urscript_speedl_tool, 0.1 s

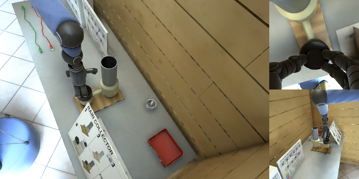R -177 782 431, 0 100 0, 14 0 -99, 30, tips 0 -27 176, 15 27 177, -15 26 177. Base. Camera 971, 10 87 49, 99 -12 0

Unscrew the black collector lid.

speedl(in_tool([-0.004, -0.002, -0.002, 0.00, 0.00, -1.81]), a=5)
rq_move(229)
set_thumb([0.000, 0.000, 0.000])
set_index([0.000, 0.000, 0.000])
set_middle([0.000, 0.000, 0.000])
set_base([0.000, 0.000, 0.00])
